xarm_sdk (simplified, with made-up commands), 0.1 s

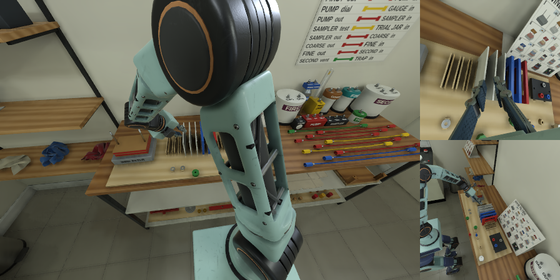R 508 197 173, 54 -33 -78, 30 -78 54, 20. Base. Camera -1 124 638, 68 -9 -73, -14 -99 0
arm.set_servo_cartesian([508.5, 197.1, 172.6, 145.1, -18.9, 33.8])
arm.set_gripper_position(123)
base.move(0.0, 0.0, 0.0)

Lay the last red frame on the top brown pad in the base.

arm.set_servo_cartesian([524.9, 140.3, 178.6, 158.2, -14.9, 20.4])
base.move(0.1, 0.2, 0.0)
